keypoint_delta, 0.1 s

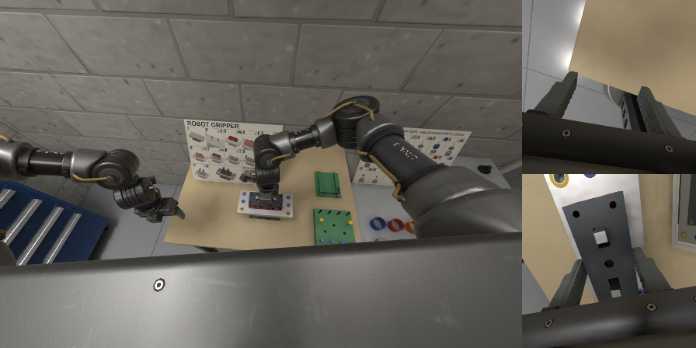R 19 683 285, 0 100 0, 8 0 100, 58. L -334 643 198, 0 100 0, 100 0 6, 76. Base. Camera 793, 0 86 51, 100 0 0

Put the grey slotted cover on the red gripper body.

R500505500500501510499501490 L500500500 B500500500
